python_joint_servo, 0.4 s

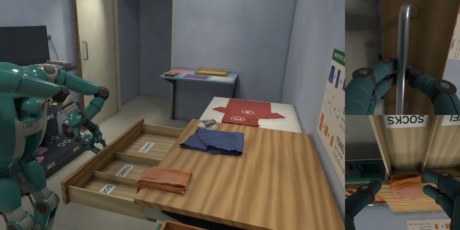R joints 119 58 -102 117 66 -64 4, 540 -111 984, 56 0 -83, 0 100 0, 61, tips 0 -40 146, 12 38 147, -12 38 146. L joints 63 54 -113 125 -35 -96 -56, 411 213 775, 94 1 -34, 34 -1 94, 0, tips 0 5 144, 12 -2 145, -12 -2 145. Torso joints 459. Base. Camera 1145 -1020 1476, -27 91 -33, 96 29 3
right.servo_j([2.082, 1.006, -1.779, 2.036, 1.145, -1.117, 0.068])
right.gripper.move(0.061)
right.move_thumb(0.000, -0.040, 0.146)
right.move_index(0.012, 0.038, 0.147)
right.move_middle(-0.012, 0.038, 0.146)
left.servo_j([1.091, 0.951, -1.972, 2.185, -0.612, -1.681, -0.980])
left.gripper.move(0.000)
left.move_thumb(0.000, 0.005, 0.144)
left.move_index(0.012, -0.002, 0.145)
left.move_middle(-0.012, -0.002, 0.145)
torso.move(0.459)
base.move(0.000, 0.000, 0.000)

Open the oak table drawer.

right.servo_j([2.084, 1.011, -1.779, 2.045, 1.143, -1.120, 0.073])
right.move_thumb(0.000, -0.039, 0.146)
right.move_index(0.012, 0.039, 0.147)
left.servo_j([1.065, 0.937, -1.987, 2.218, -0.641, -1.723, -0.996])
left.move_thumb(0.000, -0.015, 0.132)
left.move_index(0.012, 0.012, 0.137)
left.move_middle(-0.012, 0.011, 0.137)
